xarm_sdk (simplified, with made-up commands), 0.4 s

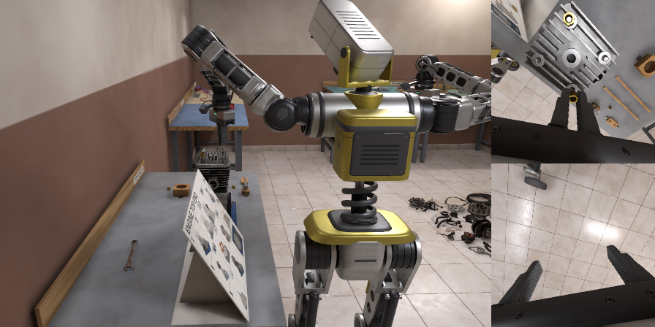R 400 -340 1141, 1 0 -100, 87 50 1, 100. L 372 400 1069, 0 -1 -100, 85 52 0, 12. Base. Camera -977 339 1431, 95 -2 -32, -2 -100 0
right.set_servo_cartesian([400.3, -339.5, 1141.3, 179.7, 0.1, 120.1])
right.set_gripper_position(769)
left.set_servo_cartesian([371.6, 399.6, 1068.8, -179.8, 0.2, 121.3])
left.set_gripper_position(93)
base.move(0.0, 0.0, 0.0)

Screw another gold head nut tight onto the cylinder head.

right.set_servo_cartesian([400.3, -339.4, 1141.4, 179.7, 0.0, 120.1])
left.set_servo_cartesian([370.9, 398.6, 1063.6, -180.0, 0.2, 121.4])
left.set_gripper_position(0)
